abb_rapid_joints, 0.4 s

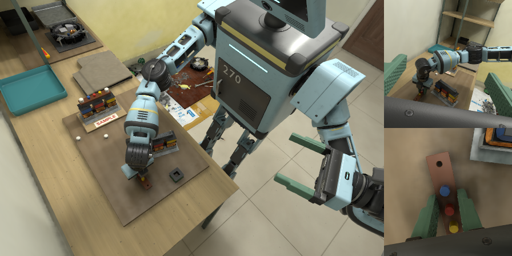R joints 81 -1 -89 46 -112 85 138, 548 -49 861, 0 -17 -99, -100 -3 0, 27. L joints 27 51 30 120 -52 77 -29, 343 313 1306, 33 -94 -7, -94 -33 -1, 110. Torso joints 507. Base. Camera 683 326 1709, -44 -40 -81, -76 64 10
T_ROB_R: MoveAbsJ [80.9,-0.8,-89.1,46.2,-111.7,84.8,137.5], vmax, fine, tool0;
T_ROB_R: g_MoveTo 26.9;
T_ROB_L: MoveAbsJ [26.9,51.2,30.0,120.2,-52.2,76.5,-28.8], vmax, fine, tool0;
T_ROB_L: g_MoveTo 110.0;
Set_torso [506.7];
Set_base [0.0,0.0,0.0];

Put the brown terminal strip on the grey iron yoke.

T_ROB_R: MoveAbsJ [84.2,6.1,-89.6,61.9,-111.1,87.6,129.9], vmax, fine, tool0;
T_ROB_R: g_MoveTo 16.9;
Set_base [-0.2,-0.2,0.0];
